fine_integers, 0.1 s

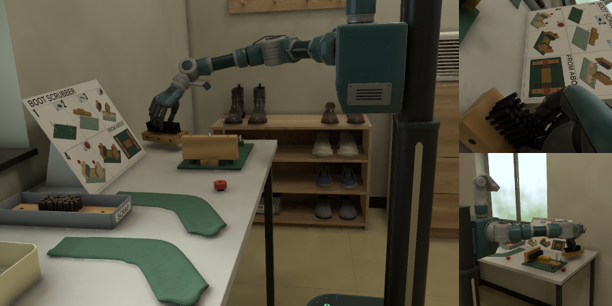R 708 -233 846, 30 -1 -95, 29 95 8, 28, tips 17 25 124, 20 68 125, 4 68 125, -12 69 121, -28 65 109. Base. Camera 122 1235 1176, 22 -94 -27, -97 -22 -5
70819,-23314,84623,4386,28069,521,2781,1707,2533,12407,2037,6818,12530,428,6811,12506,-1237,6860,12118,-2755,6464,10946,0,0,0

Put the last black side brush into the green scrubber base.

70725,-23202,84630,3001,28426,-2168,1311,1702,5732,11207,1999,4912,11924,474,5797,12135,-1237,6463,12018,-2764,6457,10948,1,1,2
